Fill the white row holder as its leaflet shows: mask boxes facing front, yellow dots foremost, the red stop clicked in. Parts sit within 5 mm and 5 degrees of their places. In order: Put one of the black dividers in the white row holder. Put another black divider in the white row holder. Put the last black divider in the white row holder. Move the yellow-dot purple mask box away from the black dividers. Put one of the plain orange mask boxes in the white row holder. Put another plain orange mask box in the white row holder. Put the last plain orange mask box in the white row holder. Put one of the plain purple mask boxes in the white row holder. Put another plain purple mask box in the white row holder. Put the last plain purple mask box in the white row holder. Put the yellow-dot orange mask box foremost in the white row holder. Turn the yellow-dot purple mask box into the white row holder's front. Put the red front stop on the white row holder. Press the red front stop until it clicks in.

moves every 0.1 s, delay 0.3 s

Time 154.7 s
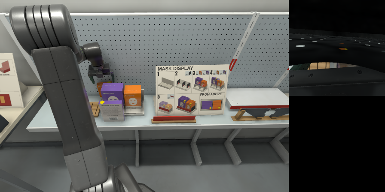C542 R436629423496597525599500516110e447525329 E464542

hold
hold
hold
R500499499500500500460
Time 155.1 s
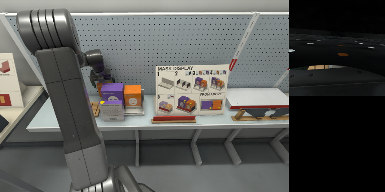C542 R436637423496597525599500516110e446527333 E464542

R500499499500500500460
R500499499500500500460
hold
R500499499500500500460
R500500499500500500490
R500493498501500500490
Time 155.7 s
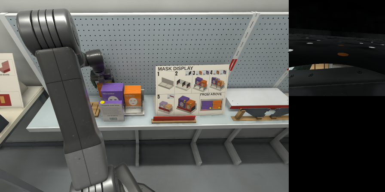C542 R436637423496597525599500516095e446527333 E464542

R500482497501500500490
R500468497500500501500
R500455497
R501447497501500501500
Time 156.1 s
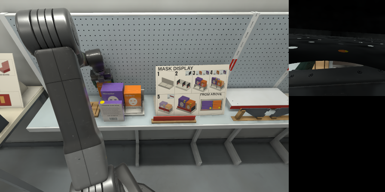C542 R436635423496597526599500516093e446527332 E464542

R503445496501500502500
R507446493
R510447490500500502500
R515450485501501502500
